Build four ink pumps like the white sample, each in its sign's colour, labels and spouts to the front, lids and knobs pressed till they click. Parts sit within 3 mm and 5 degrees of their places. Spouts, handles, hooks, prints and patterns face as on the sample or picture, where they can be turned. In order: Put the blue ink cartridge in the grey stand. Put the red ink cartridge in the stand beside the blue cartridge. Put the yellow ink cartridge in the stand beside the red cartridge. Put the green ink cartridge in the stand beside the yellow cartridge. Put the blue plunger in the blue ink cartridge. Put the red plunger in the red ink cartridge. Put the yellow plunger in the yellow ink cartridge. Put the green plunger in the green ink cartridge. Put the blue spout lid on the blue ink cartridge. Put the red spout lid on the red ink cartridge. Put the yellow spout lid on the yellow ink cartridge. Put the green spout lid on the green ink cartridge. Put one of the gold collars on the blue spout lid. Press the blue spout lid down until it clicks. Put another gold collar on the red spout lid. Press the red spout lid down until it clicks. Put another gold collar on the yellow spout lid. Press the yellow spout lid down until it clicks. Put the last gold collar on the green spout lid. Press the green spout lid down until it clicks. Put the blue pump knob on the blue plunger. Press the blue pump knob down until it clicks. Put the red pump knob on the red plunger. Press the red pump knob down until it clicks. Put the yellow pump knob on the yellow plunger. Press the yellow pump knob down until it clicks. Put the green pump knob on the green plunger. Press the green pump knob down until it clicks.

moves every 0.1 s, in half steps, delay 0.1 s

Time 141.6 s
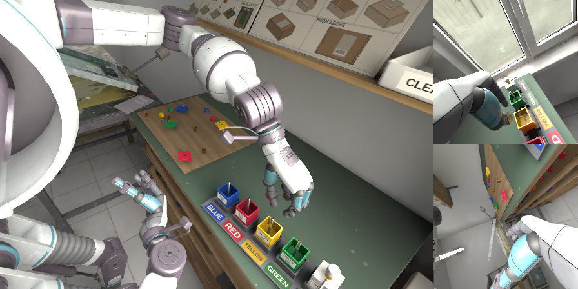C539 R445621362430451552511565576119t521486652i530630654m506630655e460604204 L541612343504600496434506575006t521461653i523423655m509446593e465541463

L429512626501524503500e402468589
L428514628501526503500e395472584
L428512628502526501500e390478575
L428516628501528503500e388488565
L429514626501530503500e387498556
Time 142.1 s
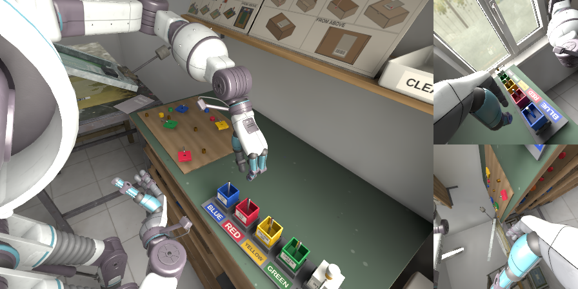C539 R445621362430451552511565576119t521486652i530630654m506630654e460604204 L523615374504600497452505587006t521461653i523423655m509446593e439535483

L429516626501530503500e388508548
L427516627503530503500e389512542
L428516628503530503500e392512535
L428514628502532501500e400506525
L429516626501532503500e406504521
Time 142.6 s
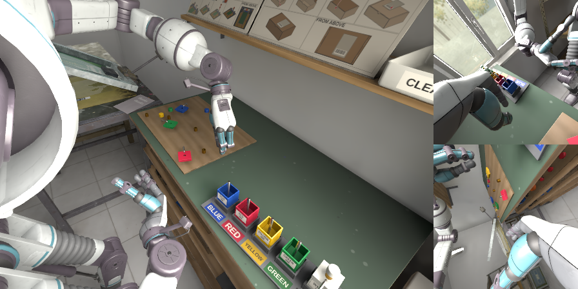C539 R445621362430451552511565576119t521486652i530630654m506630655e460604204 L507618403503600497473504596006t521461653i523423655m509446593e416537492

L429514626503532503500e413500515
L429516626503532503500e421498512
L428514628504532502500e427494508
L427516627503532503500e434494507
L428514628503532503500e442492504
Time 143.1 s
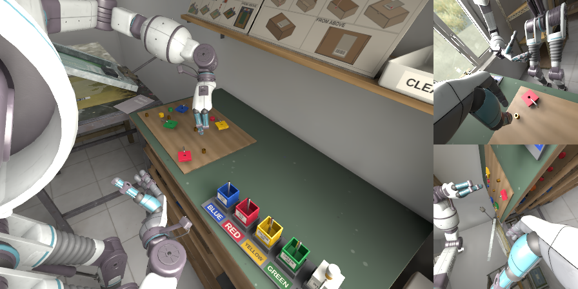C539 R445621362430451552511565576119t521486652i530630654m506630655e460604204 L487622437503600498503502600006t521461653i523423655m509446593e390537496

L428516628503530503500e449492502
L428516628503530503500e452490501
L428516628503528503500e456492501
L430514629504528502500e461492499
L432514630504526502500e468494499
